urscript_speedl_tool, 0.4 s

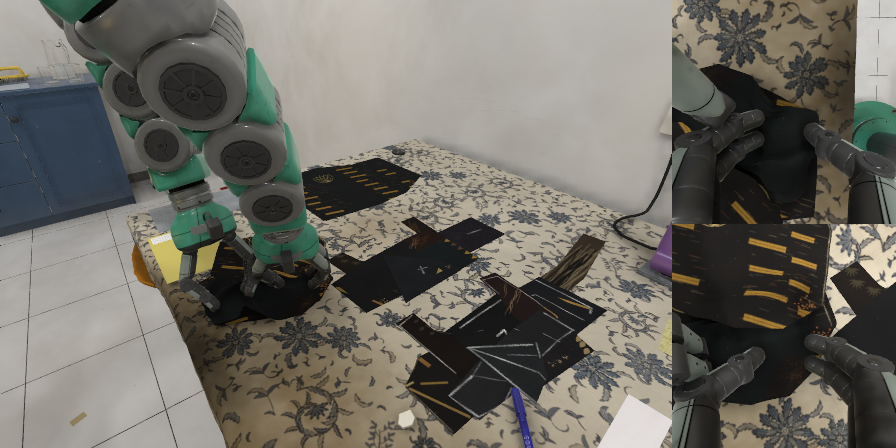R -74 394 478, 1 92 38, 99 -7 14, 37, tips 0 -27 146, 12 27 147, -12 27 147. L -174 395 445, 27 92 -27, -82 7 -56, 38, tips 0 28 145, 12 -27 147, -12 -27 147. Camera 1180, -1 52 86, 100 1 0

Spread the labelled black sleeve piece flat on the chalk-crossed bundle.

speedl(in_tool([-0.006, -0.001, 0.014, 0.00, 0.00, 0.00]), a=5) # right
rq_move(176) # right
set_thumb([0.000, 0.000, 0.000]) # right
set_index([0.000, 0.000, 0.000]) # right
set_middle([0.000, 0.000, 0.000]) # right
speedl(in_tool([-0.005, 0.002, 0.013, 0.00, 0.00, 0.00]), a=5) # left
rq_move(178) # left
set_thumb([0.000, 0.000, 0.000]) # left
set_index([0.000, 0.000, 0.000]) # left
set_middle([0.000, 0.000, 0.000]) # left
